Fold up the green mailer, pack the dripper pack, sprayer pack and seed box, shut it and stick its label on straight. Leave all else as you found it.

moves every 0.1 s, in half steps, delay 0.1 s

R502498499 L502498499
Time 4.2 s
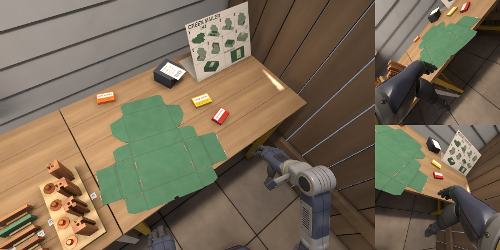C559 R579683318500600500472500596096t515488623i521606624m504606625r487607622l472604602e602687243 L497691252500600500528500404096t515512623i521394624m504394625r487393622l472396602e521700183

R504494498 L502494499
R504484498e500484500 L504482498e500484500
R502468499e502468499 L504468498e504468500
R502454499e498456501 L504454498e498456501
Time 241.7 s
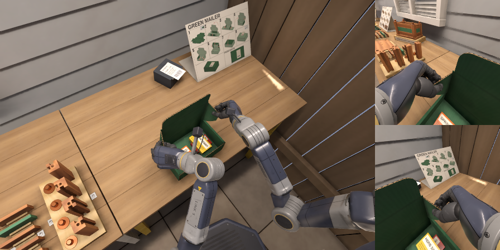C559 R538678373440572535542490590000t516540624i520555626m504552624r488552621l472551610e599688279 L489679335482572567598509517000t517460624i523446627m504448624r487445621l473451609e511690243

R483510473506512511500 L533508510513490502500
R490514474506508511500m500500501r500499500 L530512504513494507500
R496518472508504511500t498512496m500499500 L529518498512496509500t498487495m500501500
R503524473512500509500 L529522491512500509500
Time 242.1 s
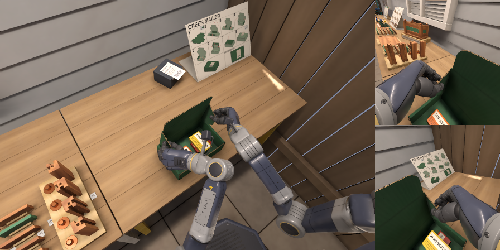C559 R537680368438564545550489586000t519540624i521557626m504551624r488551621l472551610e604691274 L493681335473564572596511526000t519460624i523444627m504449623r487445621l473451609e514692241

R506526474512496509500 L527526487512504509500
R507530476513496511500 L525528487513504511500
R505532477513496511500t496511496 L523530488513504511500
R505534479512496509500 L522534490512506509500t496488495i496518493
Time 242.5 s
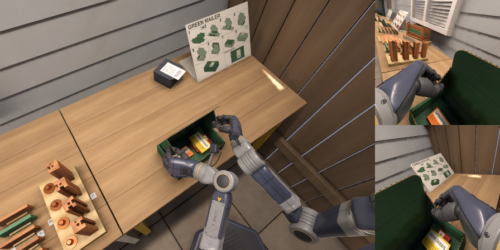C559 R540685364433554551551484584000t519540624i521557626m504550624r488551621l472551610e617694271 L497685331468554578595516528000t519460624i523443627m504449623r487445621l473451609e525695230

R503534480512496509500 L520534491512506509500
R500530484511496508500 L518530495509504509500
R499524485508496507500 L516524496507502508500
L511518499
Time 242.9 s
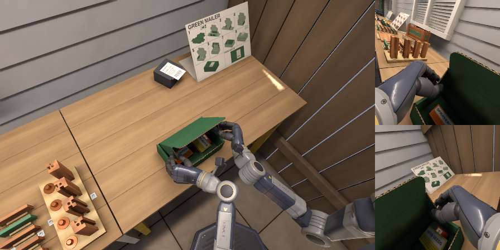C559 R543690362430545555553480583000t518539624i521556626m504550623r488551621l472551610e626695269 L499690329465545582593520529000t517461624i519444627m504449623r487445621l473451609e536695221

L508510502500504500500
R490504494
Rt496512495
Rt497509497i499489497 Lt498488496i501516494
R493502495t499503499i500496499 Lt498490496
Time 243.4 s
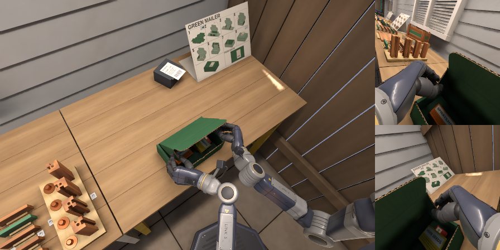C559 R543690361429544555553480583000t518539624i521556626m504550623r488551621l472551610e627695269 L499690329465544583594520529000t517461624i520444627m504449623r487445621l473451609e537695220

Rt500499500i500501500m500501500r500501500l500501500 L506506503t497491497i500515495m500499501
R496504497t500498500i500501499m500503500r500503500l500503500 L508504502t496492497
Rt499496500i500501499m500504500r500504500l500504500 Li498514495
R502500499t499495500i500501499m500505500r500505500l500505500 L507502501i498513495
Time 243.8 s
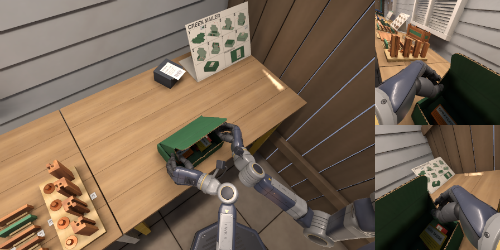C559 R542691361429545555552480583004t518538625i522562627m504552623r488553621l473553610e627695269 L499691329465544583594520529000t517462624i522445627m504448624r487445621l473451609e538695219

R502500499502498499500t499489500i500508498m500513501r500509500l500514500 L508502498498500501500r500499500
R502500499t498491500i499506498m500512502r500509500l500511500 Lt497492497
R504498498500498500500t498498500i499500498m500505501r499506501l500506499 L506504499499500498500
R517490493t499494500i499504499m500508501r499511501l500509500 L504504498501496497500i499511496
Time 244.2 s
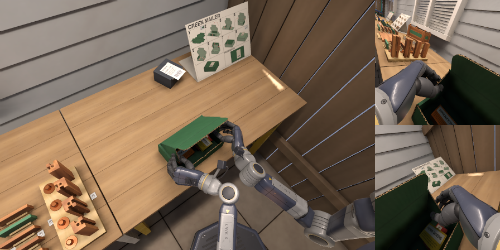C559 R543691361429545554551480584025t516528625i521570625m504565625r488563621l473565610e628695269 L500690328464544582593520529000t516462624i521446626m504448624r487445621l473451609e537695220

R533478484500498500500t499486500i500513499m500515501r500511501l500514500 L503504496503492496500
R557464471t500478500i500524498m500519501r500518500l499523500 L500504496503488494500
R570454466504498495500i500516500m500517500l500517499 L497504495503486494500
R549452478513488482500i500506501r500513499 L497504495503488494500
